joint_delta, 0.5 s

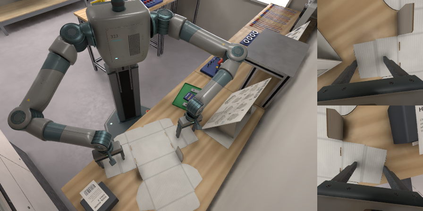R joints 58 46 -75 106 -113 86 -123, 554 -253 14, 0 2 -100, 1 -100 -2, 102. L joints 84 39 -112 107 -103 65 -108, 550 200 14, 0 -2 -100, 1 -100 2, 101. Torso joints 800. Base. Camera 943 -199 954, -54 28 -79, 40 91 4

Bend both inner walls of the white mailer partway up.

R512509517519529505503498 L521510510521521498500498 T501 B500500500
